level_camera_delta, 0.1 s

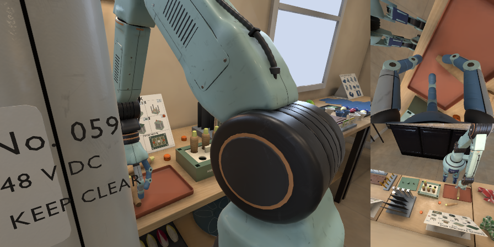R -146 379 456, 13 96 -24, -46 27 84, 48, tips 0 -32 147, 28 16 146, -28 16 147. Base. Camera 449, 0 34 94, 100 0 0

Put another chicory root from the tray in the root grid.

R500502500500499500501t500500500i501500500m500500499 B500500500
